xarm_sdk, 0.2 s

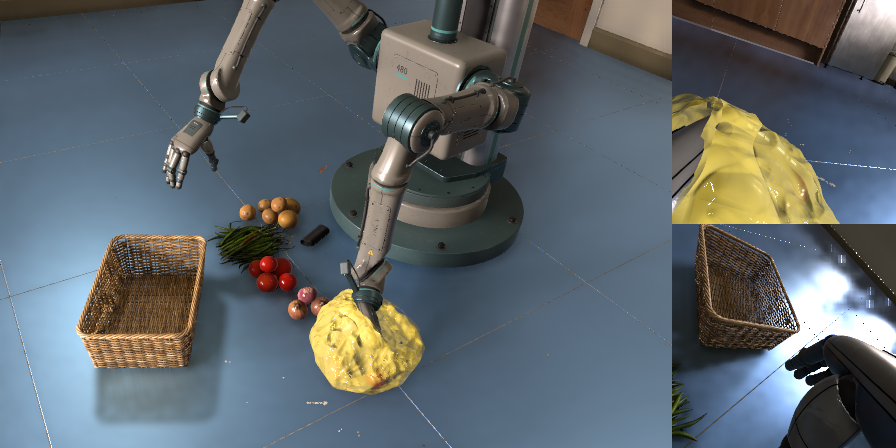R 576 -246 172, 0 0 -100, 98 20 0, 93, tips 15 -10 122, 21 103 119, 4 105 123, -13 105 119, -28 101 98. L 580 316 30, 85 3 -53, 0 -100 -5, 35, tips 16 -19 122, 24 -66 123, 7 -72 124, -8 -29 69, -16 -31 59. Camera 1103 843 926, -54 -59 -60, -77 64 7
right.set_servo_cartesian([575.9, -245.7, 171.5, 180.0, 0.0, 101.7])
right.set_gripper_position(850)
right.move_thumb(14.8, -9.7, 122.0)
right.move_index(21.3, 103.4, 119.1)
right.move_middle(3.9, 105.1, 122.9)
right.move_ring(-12.6, 105.4, 119.5)
right.move_little(-28.4, 101.5, 98.4)
left.set_servo_cartesian([580.1, 316.4, 30.4, -174.9, -58.0, -4.1])
left.set_gripper_position(315)
left.move_thumb(15.5, -19.1, 122.0)
left.move_index(24.3, -65.5, 122.8)
left.move_middle(6.7, -71.7, 123.6)
left.move_ring(-8.1, -28.8, 68.8)
left.move_little(-16.4, -31.0, 59.4)

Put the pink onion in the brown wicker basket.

right.set_servo_cartesian([575.8, -245.6, 171.3, 180.0, 0.0, 101.7])
left.set_servo_cartesian([578.4, 315.8, 30.3, -174.9, -57.9, -4.0])
left.set_gripper_position(183)
left.move_thumb(15.6, -29.9, 120.2)
left.move_index(23.3, -62.0, 122.1)
left.move_middle(6.5, -65.5, 121.5)
left.move_ring(-8.2, -28.1, 65.9)
left.move_little(-16.1, -31.1, 58.4)
